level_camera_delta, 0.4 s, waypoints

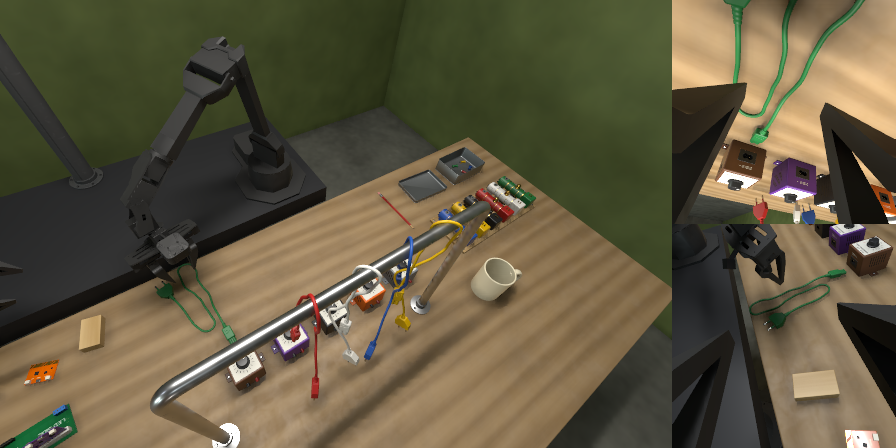R -528 566 266, 84 43 33, 40 -9 -91, 66. L -300 697 379, 26 94 -24, 67 1 74, 48. Camera 782, 6 79 61, 100 -8 0

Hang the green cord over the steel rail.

R500500500500500500500 L492514504502498501499
